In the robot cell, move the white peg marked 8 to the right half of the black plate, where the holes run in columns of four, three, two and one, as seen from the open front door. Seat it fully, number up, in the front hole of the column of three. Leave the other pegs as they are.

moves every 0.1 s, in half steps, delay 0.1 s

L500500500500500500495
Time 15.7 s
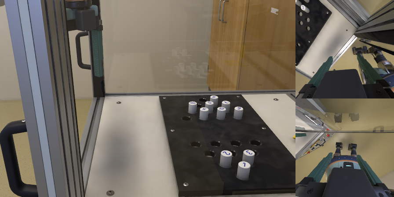C524 R409518350500600500433500426080e358470301 L465559398500600500433500426080e452495468

L510504507500496500500
L525510517500492500490
L547516530500486500500
L562522540500480500496
L571528551500476500500
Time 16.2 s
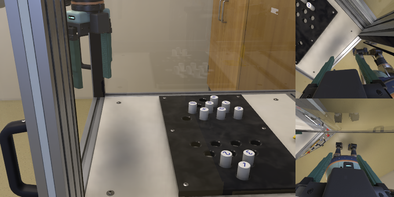C524 R409518350500600500433500426080e358470301 L472561403500600500439500421066e452499471

L578532558500476500495
L579534562501476499500
L579536565501476499495
L575536566501476499500
L575536569503476500495
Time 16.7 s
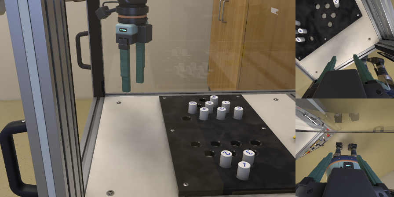C524 R409518350500600500433500426080e358470301 L493570419500600499458499409056e451516476

L574536571501476499500
L572536572500476494496e496522504
L571538571500478492500e494520503
L571538574500476489495e494520503
L571538574499476484500e494524503
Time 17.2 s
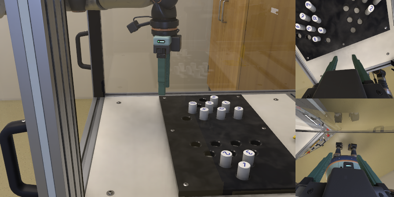C524 R409518350500600500433500426080e358470301 L512580439503600499479500402043e450524477

L569542575500476483500
L566542575499478482500
L562538574500480480500
L552536564500484483500
L541532550501488484500e499510499
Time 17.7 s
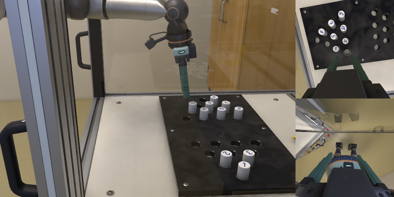C524 R409518350500600500433500426080e358470301 L529591459518598500500500400042e449529477

L528522534501492487500e500506500
L517514523501496490500
L510508513
hold
hold
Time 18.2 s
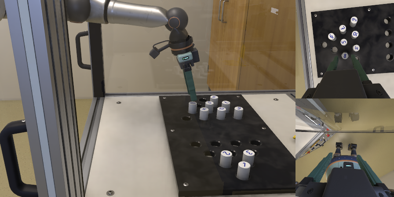C524 R409518350500600500433500426080e358470301 L534596466526597501505500400042e449531477

hold
hold
L501514499
L504528496
L504538496
L503540497
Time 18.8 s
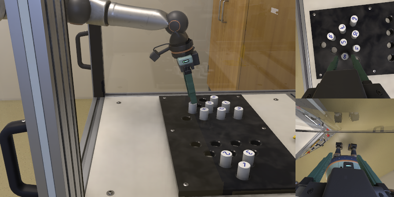C524 R409518350500600500433500426080e358470301 L535599466526597501505500400042e449533476

L500534500
L500522500
L500510500
hold
hold
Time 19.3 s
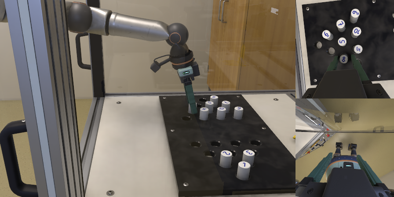C524 R409518350500600500433500426080e358470301 L535606466526597501505500400042e449538474

L500500500500500500460
L500500500500500500460
L500500500500500500460
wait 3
L500500500500500500464
hold
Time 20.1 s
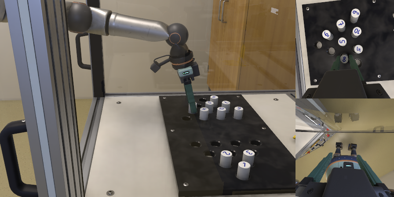C524 R409518350500600500433500426080e358470301 L535606466526597502505500400025e449538474

hold
hold
L501498499
L501492499
L501482499
L500468500
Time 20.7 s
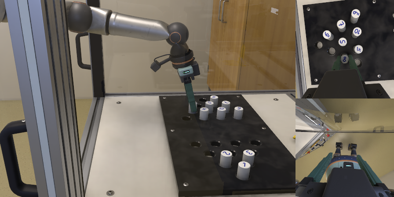C524 R409518350500600500433500426080e358470301 L535605466526597502505500400024e449538474

L499460499
L500456500
L500458500
L501466501
L499474501
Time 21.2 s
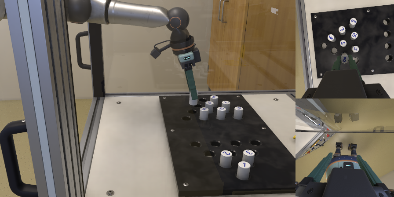C524 R409518350500600500433500426080e358470301 L535594466526597501505500400024e449532476

L500486500
L500496500
hold
hold
L500500483
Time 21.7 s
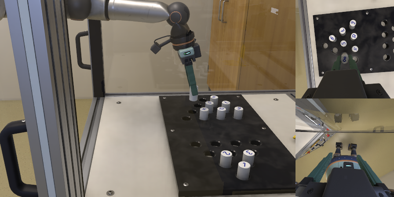C524 R409518350500600500433500426080e358470301 L535592466526597501505500400024e449530477

L501500462
L503500443
L503500429
L503502415
L504502408
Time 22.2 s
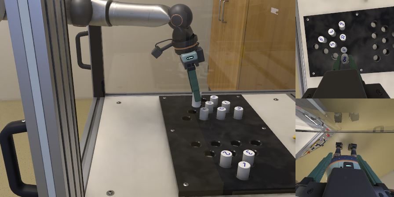C524 R409518350500600500433500426080e358470301 L536592452526597501505500400024e451533473

L504502405
L503504407
L503506409
L503510407
L504514411
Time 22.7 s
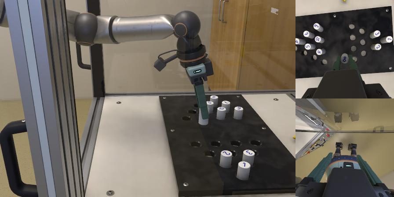C524 R409518350500600500433500426080e358470301 L537593427526597502506500400024e458544460

L503518415
L501520431
L501522448
L501520467
L500516480499502499500
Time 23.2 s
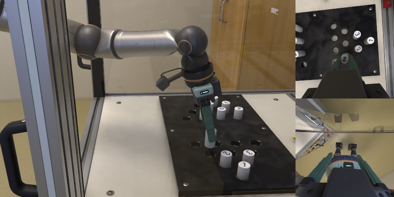C524 R409518350500600500433500426080e358470301 L538599408526597501506500400024e462549445

L501508493
L500504497500500500500
L500500500
hold
hold
hold
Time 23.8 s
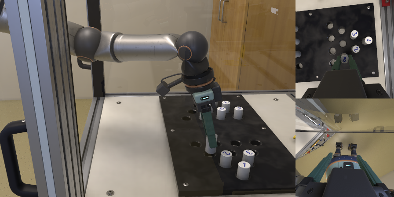C524 R409518350500600500433500426080e358470301 L538600407526597501505500400024e462550443

L499502501
L499506504
L499508507
L499508507500498500500
L499510504
L500512503
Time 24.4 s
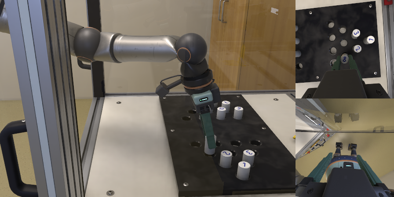C524 R409518350500600500433500426080e358470301 L537602408526597501506500400024e461551444

L500512500
L500512500
L499514501
L499512501
L499510501
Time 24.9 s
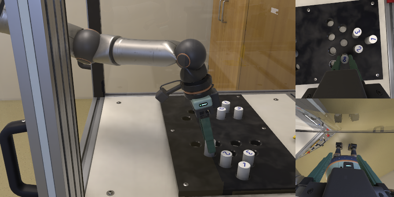C524 R409518350500600500433500426080e358470301 L537605408526597501506499400024e461552444

L499510501
hold
hold
hold
L500500500500500500500
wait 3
L500500500500500500518
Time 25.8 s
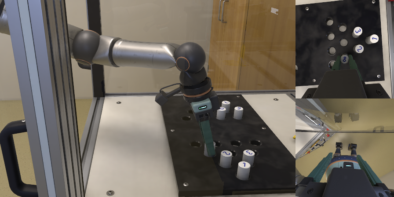C524 R409518350500600500433500426080e358470301 L537606408527596501506499400024e461552444

hold
hold
hold
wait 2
L500496500
L500484500501500501500
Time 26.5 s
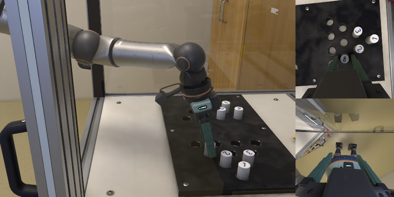C524 R409518350500600500433500426080e358470301 L537606408526596501506499400042e461552444

L499466501
L499446501
L489430500500500500538
L472420500
L453424499
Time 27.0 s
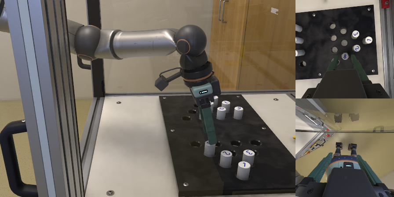C524 R409518350500600500433500426080e358470301 L536595408526597501506500400046e462549446

L441446497
L438470497
L448486499
L463494497
L482500499
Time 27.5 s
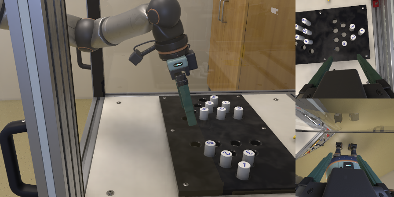C524 R409518350500600500433500426080e358470301 L522582407527596502506500400080e459547455

hold
L500500500499500501500
L500500500
hold
hold
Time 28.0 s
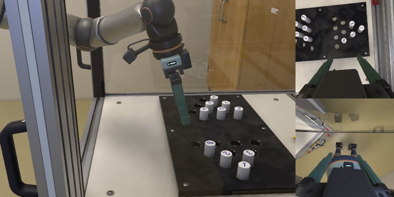C524 R409518350500600500433500426080e358470301 L520582407526597501506500400080e459547456

hold
hold
hold
hold
hold
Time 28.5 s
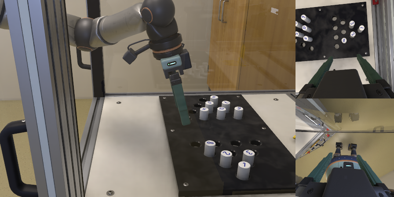C524 R409518350500600500433500426080e358470301 L520582407526597501506500400080e459547456

hold
hold
hold
hold
hold
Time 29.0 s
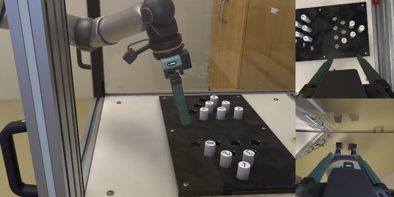C524 R409518350500600500433500426080e358470301 L520582407526597501506500400080e459547456

done
